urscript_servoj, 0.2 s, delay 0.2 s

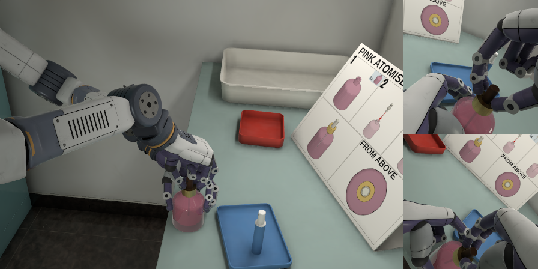R joints 88 17 -99 76 -115 50 -136, 664 15 904, 1 1 -100, 90 44 1, 15, tips 15 34 121, 23 62 123, 6 67 124, -9 40 61, -21 40 55. L joints 37 24 -46 81 55 -26 57, 664 14 848, 12 -87 -47, -99 -13 0, 58, tips 15 -12 124, 24 -84 125, 6 -85 125, -10 -43 56, -22 -42 51. Torso joints 666. Camera 729 -658 1449, -5 84 -54, 100 9 4
servoj([1.5314, 0.2997, -1.7259, 1.3314, -2.0088, 0.8796, -2.3688]) # right
rq_move(214) # right
set_thumb([0.015, 0.034, 0.121]) # right
set_index([0.023, 0.062, 0.123]) # right
set_middle([0.006, 0.067, 0.124]) # right
set_ring([-0.009, 0.040, 0.061]) # right
set_little([-0.021, 0.040, 0.055]) # right
servoj([0.6371, 0.4251, -0.7963, 1.4082, 0.9628, -0.4574, 0.9946]) # left
rq_move(101) # left
set_thumb([0.015, -0.012, 0.124]) # left
set_index([0.024, -0.084, 0.125]) # left
set_middle([0.006, -0.085, 0.125]) # left
set_ring([-0.010, -0.043, 0.056]) # left
set_little([-0.022, -0.042, 0.051]) # left
set_torso([0.666])

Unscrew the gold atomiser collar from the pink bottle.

servoj([1.5083, 0.0793, -1.7300, 1.1885, -2.2167, 1.4013, -1.5084]) # right
rq_move(143) # right
set_thumb([0.015, 0.014, 0.125]) # right
set_index([0.024, 0.072, 0.126]) # right
set_middle([0.007, 0.071, 0.125]) # right
set_ring([-0.010, 0.040, 0.066]) # right
set_little([-0.021, 0.039, 0.059]) # right
servoj([0.6428, 0.4251, -0.7996, 1.4016, 0.9741, -0.4579, 0.9891]) # left
rq_move(140) # left
set_thumb([0.016, -0.035, 0.121]) # left
set_index([0.022, -0.070, 0.124]) # left
set_middle([0.005, -0.071, 0.122]) # left
set_little([-0.021, -0.041, 0.051]) # left
